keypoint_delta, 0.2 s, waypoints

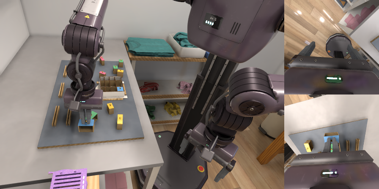R -132 463 413, -1 100 0, -99 -1 -11, 6. L 236 453 277, 0 100 0, -74 0 68, 110. Base. Camera 564, 9 62 78, 99 -14 0

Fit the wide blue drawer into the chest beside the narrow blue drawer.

R501475506495499501507499504 L500500500500500500500500500 B500500500
